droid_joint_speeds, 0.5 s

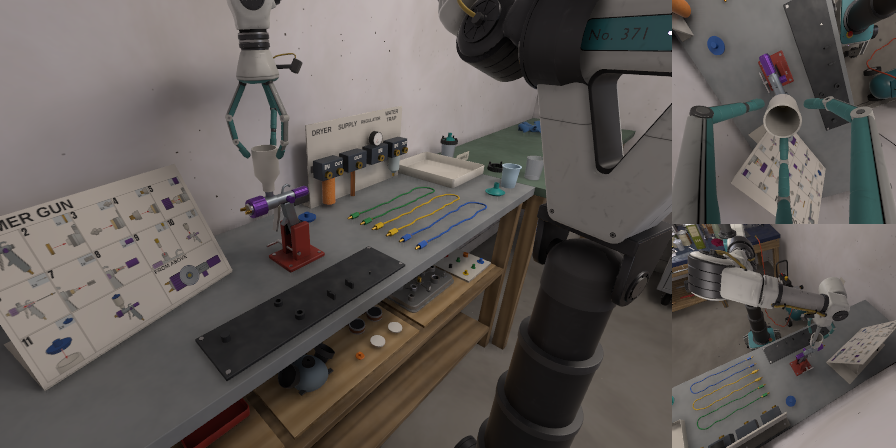R joints 22 123 -41 105 -63 69 120, 309 -551 311, 0 0 -100, 62 79 0, 70, tips 0 -41 199, 35 21 199, -37 21 200. Torso joints 501. Base. Camera 529 217 530, -40 -79 -46, -89 46 -2

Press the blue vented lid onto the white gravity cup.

[0.34, 0.43, -0.32, 0.43, 0.14, -0.10, 0.53, 0.60, 0.000, 0.000, 0.000, 0.000, 0.000, 0.000, 0.000, 0.000, 0.000, 0.000, 0.000, 0.000, 0.000]
